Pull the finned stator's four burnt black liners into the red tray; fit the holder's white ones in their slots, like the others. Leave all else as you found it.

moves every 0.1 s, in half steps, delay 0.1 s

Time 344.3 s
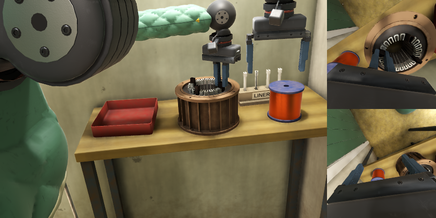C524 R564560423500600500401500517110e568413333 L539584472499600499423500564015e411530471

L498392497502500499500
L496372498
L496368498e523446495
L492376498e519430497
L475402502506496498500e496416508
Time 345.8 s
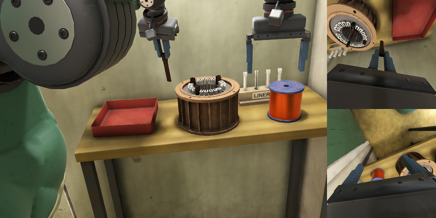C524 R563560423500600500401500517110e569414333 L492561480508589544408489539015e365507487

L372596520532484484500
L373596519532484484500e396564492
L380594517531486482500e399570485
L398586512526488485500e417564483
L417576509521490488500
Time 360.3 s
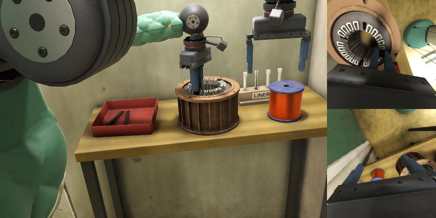C524 R563560423500600500401500517110e569413333 L519585470500600500437500422015e393542476

L499444498
L498408497
L497376495e517428511
L495368496e516404513
L493372497500502500500e515414509
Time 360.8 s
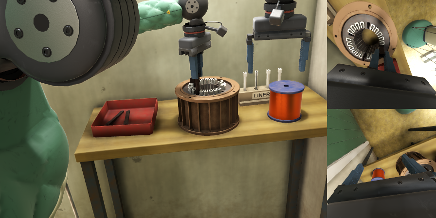C524 R564560423500600500401500517110e568413333 L519568470500600500437500422015e393527479

L490394499503504501500e512416507
L473430506512512500500e484416513
L452474515521522498500e461436516
L422506523531536499500e428466521
L396516528540548502500
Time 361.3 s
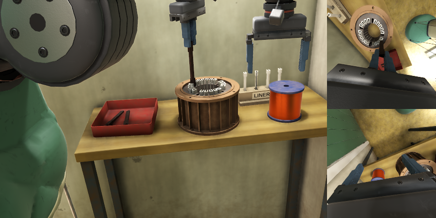C524 R563560422500600500401500517110e569413334 L514550471502600508430507429015e388511482

L379534532548554507500
L374558530553556511500
L374578528553554515500
L376588527555552521500
L379594527554548527500
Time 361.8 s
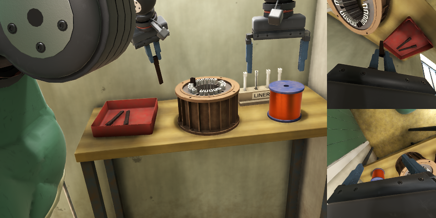C524 R563560423500600500401500517110e569413334 L481565480509585551404522482015e353502488

L386596527552542528500
L406596521541532523500
L431594515531522518500
L459586508518510512500
L482572502508504504500
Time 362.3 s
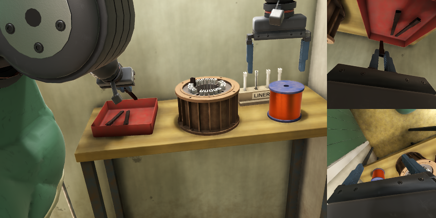C524 R563560423500600500401500517110e569413334 L458588486514564575401503516015e343502487

L493550497
L498524497500500500515
L498506497
hold
hold
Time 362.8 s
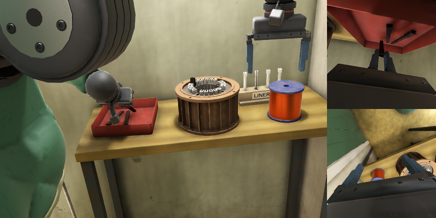C524 R563560423500600500401500517110e569413334 L456600486514562577402500518030e345509487

hold
hold
hold
hold
hold
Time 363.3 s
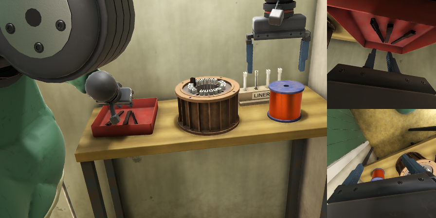C524 R563560423500600500401500517110e569413334 L456600486514562577402500518030e345509487

L501498497
hold
hold
hold
L499488498
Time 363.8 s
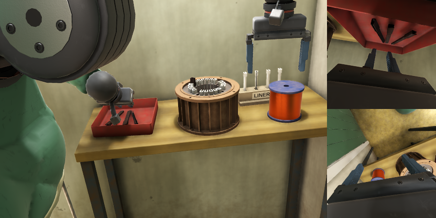C524 R563560423500600500401500517110e569413334 L457600486514562577402500518030e345509487

L502474499
L513444498495502503500
L532420501487506509500
L562406503475510517500
L588416502466516520500
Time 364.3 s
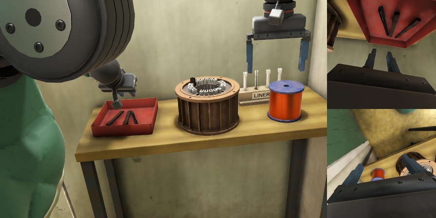C524 R563560423500600500401500517110e569413334 L464585487512570570403495522030e348497487

L608444503458520523500e572468496
L619474506452524525500
L624492507449526524500
L620498504448528520500
L614502502451528516500
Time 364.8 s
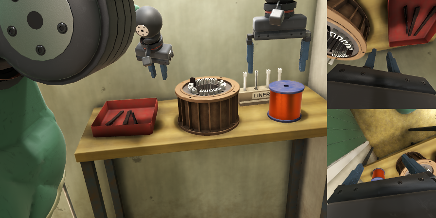C524 R564560423500600500401500517110e569414334 L492578488506593537410488543030e365493486

L608500501454528514500
L588498499462522508500
L564498499472516504500
L535498499483510504500
L513498498494506502500
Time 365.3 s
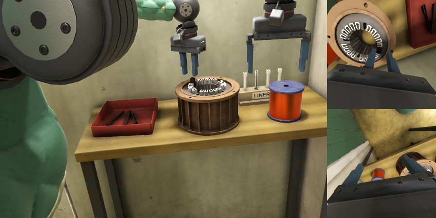C524 R564560423500600500401500517110e569413334 L516579489500600501422499562030e389503482

L502496499497502499500
L499496498
hold
hold
hold
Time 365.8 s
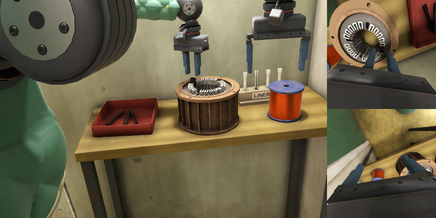C524 R563560423500600500401500517110e569413333 L517579489500600499423500563030e391505481

L498506497
L496516498
L494524499
L494526499
L496520498
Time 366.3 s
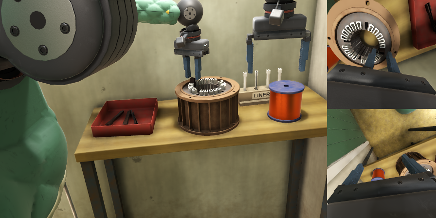C524 R563560423500600500401500517110e569413333 L517583489500600499423500563030e392507481

L498508497502500499481
hold
hold
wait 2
L497488499500500500495
L497476499
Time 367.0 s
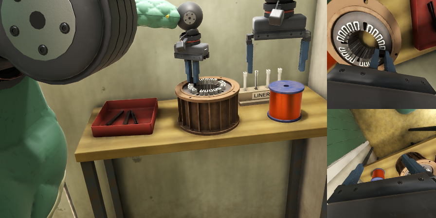C524 R563560423500600500401500517110e569413333 L517586489500600500423500563015e392508481

L496444498
L498410497
L498386497
L498366497
L493374497
